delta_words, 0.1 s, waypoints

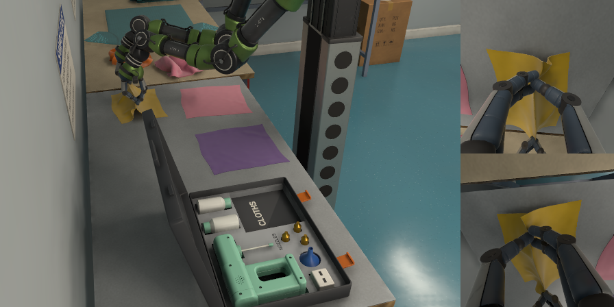R -413 811 1755, 2 100 0, 96 -2 28, 0, tips 0 -14 143, 12 -5 144, -12 -4 144. L -362 810 1576, 2 100 0, -96 2 -28, 0, tips 0 -2 142, 12 -6 148, -12 -10 143. Base. Camera 884, 0 56 83, 100 0 0

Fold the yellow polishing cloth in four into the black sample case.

R left 1 up 22 away 1 tipaway 0t500515493i500489494m500489494 L left 1 up 21 near 1 tipleft 1t500485491i500520490m500503499
